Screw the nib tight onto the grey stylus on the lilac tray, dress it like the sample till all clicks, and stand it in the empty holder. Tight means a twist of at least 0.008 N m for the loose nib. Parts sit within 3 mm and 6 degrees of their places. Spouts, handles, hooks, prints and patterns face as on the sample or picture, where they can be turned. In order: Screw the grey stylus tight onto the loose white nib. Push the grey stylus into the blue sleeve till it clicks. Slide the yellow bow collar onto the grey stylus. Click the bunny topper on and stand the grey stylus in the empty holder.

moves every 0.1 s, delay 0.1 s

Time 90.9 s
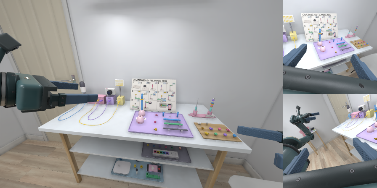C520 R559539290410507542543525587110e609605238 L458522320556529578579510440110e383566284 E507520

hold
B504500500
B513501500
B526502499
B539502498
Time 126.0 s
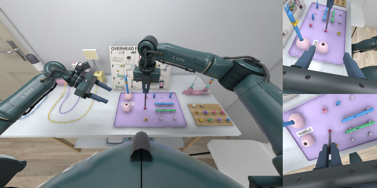C546 R504585335500600500597500478007e573541309 L459583327577564501501500400070e379571266 E500546

R501500500500553500500
R500500500500553500500
R500500500500553500500
R500500500500552500500
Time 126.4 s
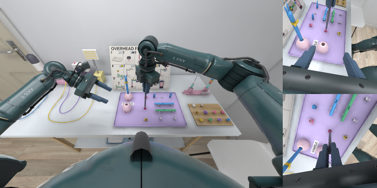C546 R504585335500600500553500415007e574542308 L459583327577564501501500400070e379571266 E500546

R500500500500549500500
R500500500500532500500
R500500500500513500511
R500500500500503500500
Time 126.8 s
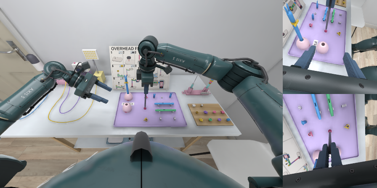C546 R504585335500600500498500400007e574542308 L459583327577564501501500400070e379571266 E500546

hold
hold
R500500500500500500500
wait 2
R500500500500487500500
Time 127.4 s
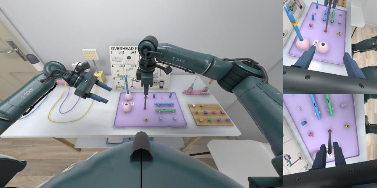C546 R504585335500600500497500400018e574542308 L459583327577564501501500400070e379571266 E500546

R500500500500473500500
R500500500500462500500
R500500500501454500500
R500500501501450500500
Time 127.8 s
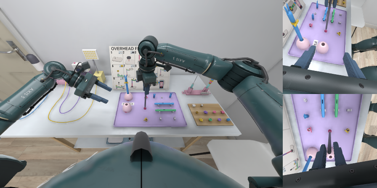C546 R504585335500600500531500405018e574542309 L459583327577564501501500400070e379571266 E500546

R500500501500449500500
R500500500500449500500
R500500499500449500500
R500500500501449500500
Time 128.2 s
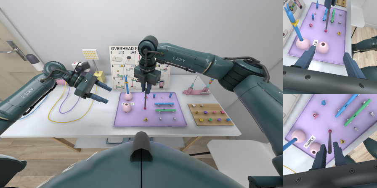C546 R504585335500600500588500452018e574541308 L459584327577564501501500400070e379571266 E500546

R500500500501449500500
R500500500500449499500
R499500500500450499500
R499500500500449500500
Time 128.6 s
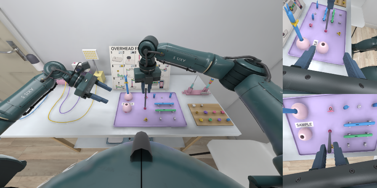C546 R504585335500600500597500525018e574541309 L459583327577564501501500400070e379571266 E500546

R500500500500449500500
R500500500500449500500
R500500500500449500500
R500500500500450500500
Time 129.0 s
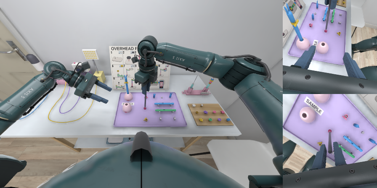C546 R504585335500600500552500585018e573540309 L459583327577564501501500400070e379571266 E500546

R500500500500450500500
R500500500500449500500
R500500499500451500500
R500500499500461501500
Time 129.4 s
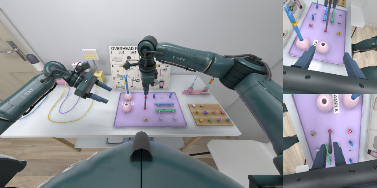C546 R504585335501600500480500598018e573540309 L459583327577564501501500400070e379571266 E500546

R500500500500474501500
R500500500500487500500
hold
hold
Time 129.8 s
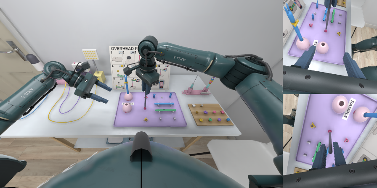C546 R504585335500600500442500581018e574539309 L459583327577564501501500400070e379571266 E500546

R500500500500501500482
hold
hold
hold
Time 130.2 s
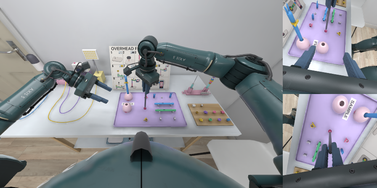C546 R504585335500600500442500581008e574539309 L459583327577564501501500400070e379571266 E500546

R500500500500502500500
R500500500500513500500
R500500500500527500500
R500500501500540500500
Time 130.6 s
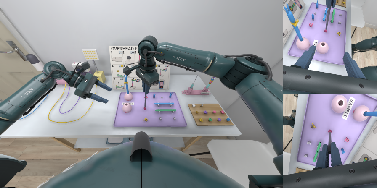C546 R504585335500600500449500586007e574539309 L459583327577564501501500400070e379571266 E500546

R500500501500549500500
R500500501500554500500
R500500500500555500500
R500500500500554500500
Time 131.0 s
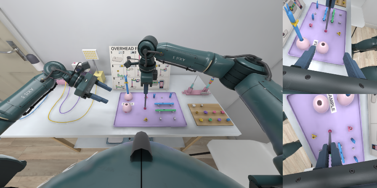C546 R504585335500600500515500599007e574540309 L459583327577564501501500400070e379571266 E500546

R500500500500554500500
R500500500500554500500
R500500500500554500500
R500500500500555500500
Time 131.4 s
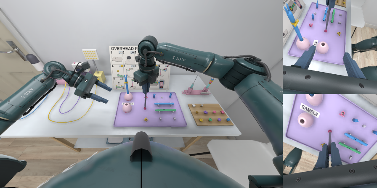C546 R504585335500600500581500558007e574540309 L459583327577564501501500400070e379571266 E500546

R501500500500555500500
R501500500500554500500
R501500500500554501500
R500500500500554500500
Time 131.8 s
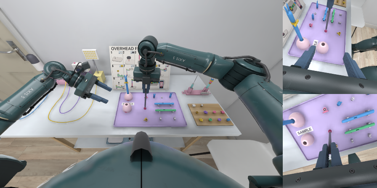C546 R504585335500600500598500481007e574541309 L459583327577564501501500400070e379571266 E500546

R500499500499554500500
R500498500500551500500
R500498500500547500500
R500498500500541500500
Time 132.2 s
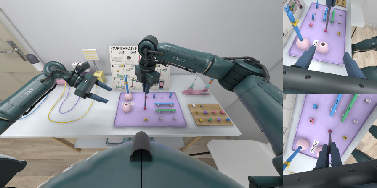C546 R504584335500600500556500417007e574541308 L459584327577564501501500400070e379571266 E500546

R500498500500535500500
R500497500500523500500
R500496500500512500500
R500497500
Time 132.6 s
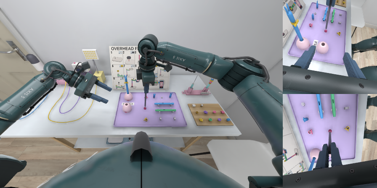C546 R504583335500600500509500400007e573541309 L459583327577564501501500400070e379571266 E500546

hold
hold
R500495500
R501489500500499501500 L501500500500500500462
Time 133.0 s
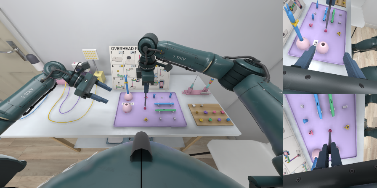C546 R504582335500600500505500400007e573541309 L459583327577564501501500400070e379571266 E500546

R504483499500494502500e506488499 L504501501500500501500
R509479499500488504500e514483496 L510502501e502501503
R516478498501477507500e525488492 L520504502500500501500e511508511
R523479496503466509500 L529506504500500502500
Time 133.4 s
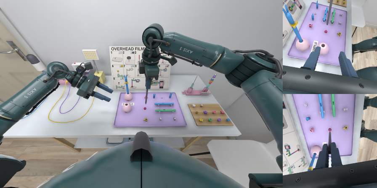C546 R507575335496600500518501402007e576537308 L462585327576565501501500400042e380571267 E500546

R528479496505460511500 L540508505500500503500
R529478496506458512500 L548510506500500504500
R529478496508457512500 L553512507500500505500
R530477496511457513500 L555513508500500505500
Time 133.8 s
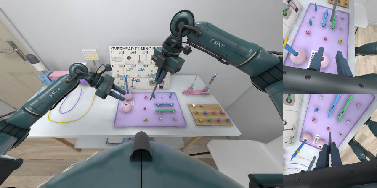C546 R519565333478598500569515429007e592536302 L480588330573568500500500400032e390576277 E500546

R530477495513458513500 L554514508500500505500
R530477495515459512500 L554514508500500505500
R529477496517459512500 L553515509501500505500
R529477496519460512500 L553517509501500505500
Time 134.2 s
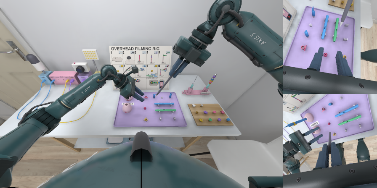C546 R532555331460591500591540486007e606539292 L504594333568574499500499400032e407578290 E500546

R530477496521461512500 L551518510500499506500
R530477496523462512500 L547517510500499506500
R530476496525463512500 L539516509501500506500
R529477496525465512500 L529514508500500505500
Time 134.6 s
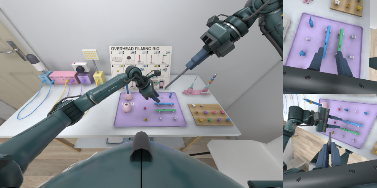C546 R545545329443582500571549550007e615542283 L525602337561579500500500400032e428577298 E500546

R525479496523470511500 L519509506500500503500
R521483497520476509500 L511506504
R515488498515483506500 L505503502
R508493499510490503500
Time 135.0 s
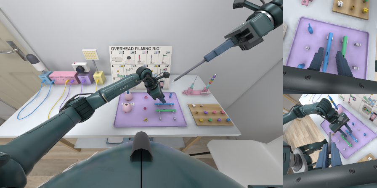C546 R555536328431572500536535587007e620544276 L533606340558582500500500400032e438575301 E500546

R504497500505495501500
R501499500
hold
hold
L500504500500500501500
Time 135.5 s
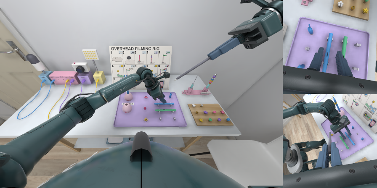C546 R557535327430571500529530591007e620545276 L533606340558582500500500400032e439575301 E500546

L501509500500499501500
L504515501
L506520501500499500497
L507520501500500500496
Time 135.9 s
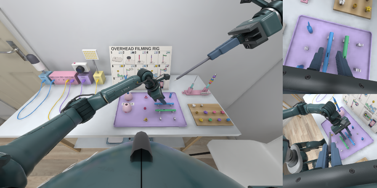C546 R557535328430571500529530591007e620545276 L534609340557582500501500400032e440576300 E500546

L507517500500500500500
L507513500500500500497
L506509500e507505496
L503504500500500500497
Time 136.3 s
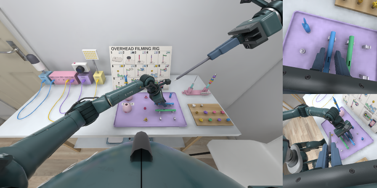C546 R557535328430571500529530591007e620545276 L537617340557582500501500400025e443578299 E500546

hold
L499500501500500500497
hold
L500500500500500500497
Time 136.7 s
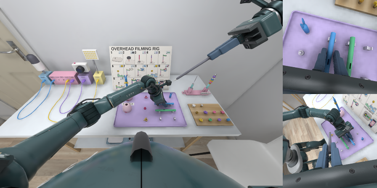C546 R557535328430571500529530591007e620545276 L538618340557582500501500400019e444579298 E500546

hold
L500500500500500500497
hold
L500500500500500500497
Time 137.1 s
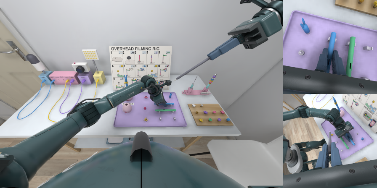C546 R557535328430571500529530591007e620545276 L538618340557582500501500400013e444579298 E500546

hold
hold
R497503500 L500495500
R493507500 L499488500
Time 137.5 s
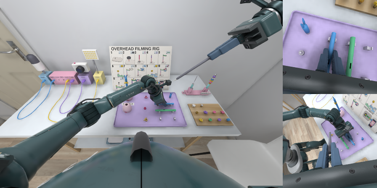C546 R557535328430571500530530591007e620545276 L538618340557582500501500400011e444579298 E500546

R488512499 L496480498500500497500
R483516499500500501500 L492475495500500492500
R481519500 L484475491500500486500
R480520500 L476476487500500480500
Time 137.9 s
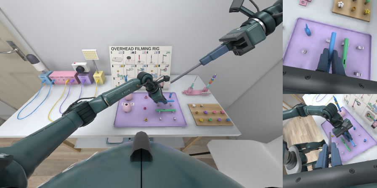C546 R551541327429571500529530591007e620547275 L535609339564577501501500400010e440579299 E500546

R480519500 L470475484500500476500
R482518500 L467473483500500474500
R486514500 L467473483500501473500
R491509500 L467474483500501474500e468524459
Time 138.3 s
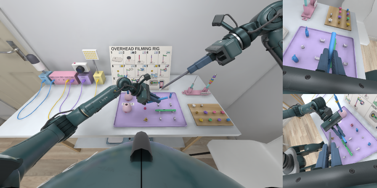C546 R543549327429571500529530591007e619551276 L522597332586550501501500400010e420588288 E500546

L471477486500501477500
L477481489500501481500
L484487493500500487500
R500500500 L490493495500500493500
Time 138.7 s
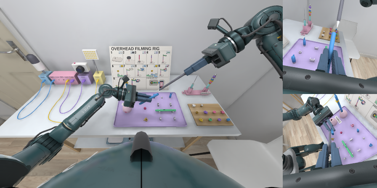C546 R541551327429571500529530591007e618552276 L510588327598522501501500400010e410596273 E500546

L496496497500500497500
hold
hold
hold
R499503498
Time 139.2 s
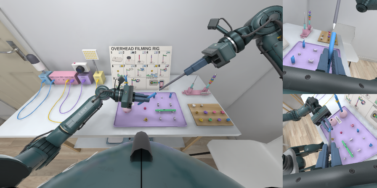C546 R541551327429571500529530591007e618552276 L508587325598518501501500400010e408597270 E500546

R497506496500500499500
R495507497
R493507499498502500500
R494506500487513500500
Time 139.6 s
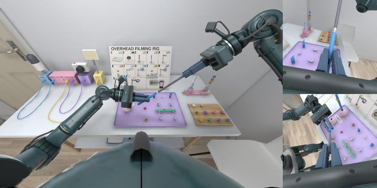C546 R540553326430571500530530591007e619552276 L508587325598518501501500400010e408597270 E500546

R496505501475526500500
R497504501468533500500
R497504500464536500500
R497504500464537500500
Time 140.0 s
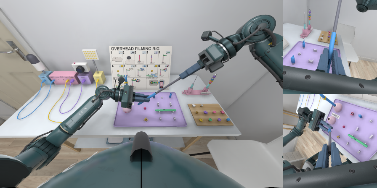C546 R538555327430571500559558556007e619552276 L508587325598518501501500400010e408597270 E500546

R497503500466534500500
R498502500476524500500
R499502500486514500500 L500500501500500499500
R499502499494506500500
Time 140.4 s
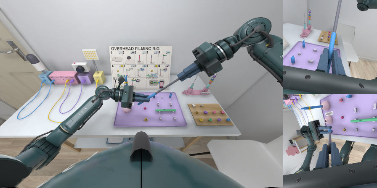C546 R537557327430571500571570499007e620550275 L508587325598518501501500400011e408597270 E500546

R499501499498502500500 L500500500
hold
hold
hold
R498503500 L500500500500500500494
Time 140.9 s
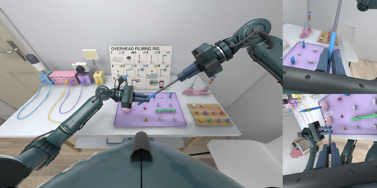C546 R537557326430571501571570494007e620550275 L508587325599517501501500400011e408598269 E500546

R495505500 L500500500500500500494
R493507500 L500499500500500500494
R491509500
R485515500
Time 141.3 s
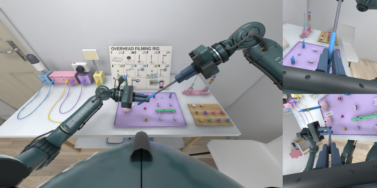C546 R534559326430571500571570494007e619550275 L508587325598517501501500400011e408598269 E500546

R480520500
R477523500
R476524500
R477523500 L500500500
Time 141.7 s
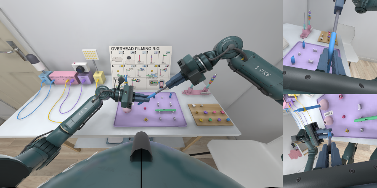C546 R525568327430571500571570494007e617554278 L508587325598517501500500400011e408598270 E500546

R479520500e493506507
R484516500
R488512500
R490510500
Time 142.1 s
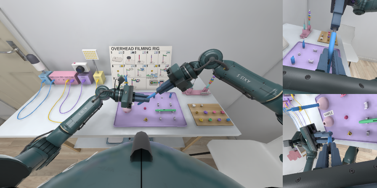C546 R517576327430571500571570494007e613557281 L508587325599517500500500400011e408598269 E500546

R490510499
R490511499
R489511498
R489511498
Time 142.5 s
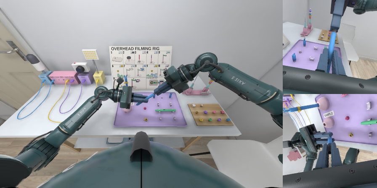C546 R515578327430571501571570494008e612559282 L506588326598518501501500400011e407598269 E500546

R489511497
R489512497
R489512497
hold
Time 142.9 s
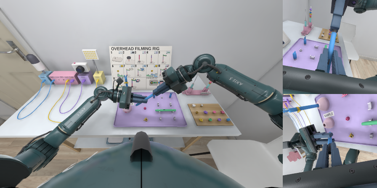C546 R514579327430571501571570494007e611559283 L505589326598520501501500400011e407597268 E500546

hold
hold
R493507497
R496504497
R500500497
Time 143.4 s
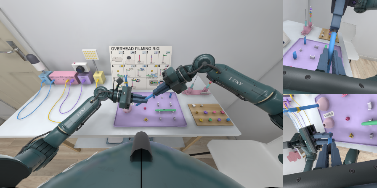C546 R514579327430571501571570494007e611559283 L506589326598520501501500400011e407597269 E500546

R503497497
R504496498
R504497498499499501522
R503498499
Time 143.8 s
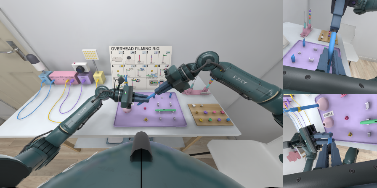C546 R516577327430572501572570494008e612558282 L508587325598518501501500400011e408597269 E500546

hold
R500499500
R500499500
R503496500
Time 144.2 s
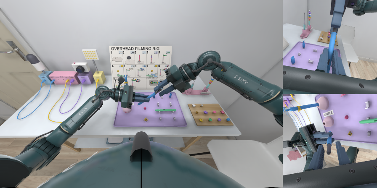C546 R517577326430571500571570494029e612558282 L508587325599517501501500400011e408598269 E500546

R507493500
R512488500
R515485499501500499506 L499500500
R512490498504498498500 L494500500
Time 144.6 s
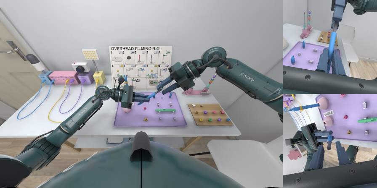C546 R521573327430571500571570494030e614557281 L508587325599517501501500400011e408598269 E500546

R506499497508495498500 L487500500
R498509496512493496500 L475500501
R491518493516491494500 L465501501
R485527490521487492500 L460501501499500500500
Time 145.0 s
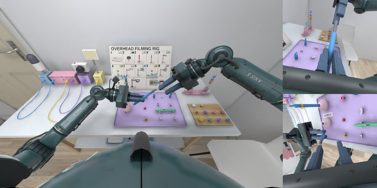C546 R522574325433574505574566510035e616555279 L500587326598517501501500400011e405597267 E500546

R481534488526483489500 L461500501
R477540487530479486500 L471500501
R476543486532477483500 L482500500
R478542487530478483500 L492500500
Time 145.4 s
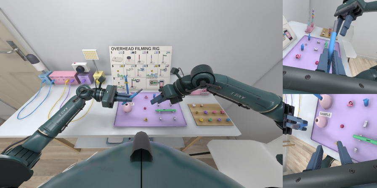C546 R513590320444581519575540553035e613560280 L486587326598518501501499400011e397594262 E500546

R481539489525481485500
R486535493517487489500
R491530496511492492500
R497521498
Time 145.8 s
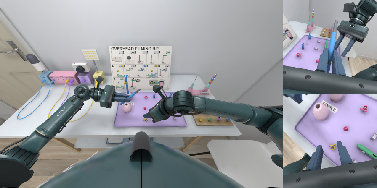C546 R506606315454583533563504578035e605568284 L485587326598518501501499400011e395594261 E500546

R500513499502499499500
R501507500
Re500497501
R500500501
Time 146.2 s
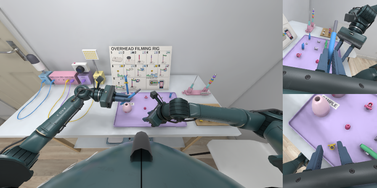C546 R505611315455582535561500579035e604571283 L485587326598518501501499400011e395594261 E500546

hold
R500501500
R500504501
R499509502499500500500
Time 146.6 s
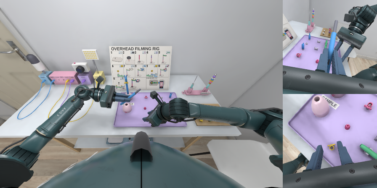C546 R505612315455582535561500579035e604570284 L485587326598518501501499400011e396594261 E500546

R496514504
R494516505
R494514505
R495511504
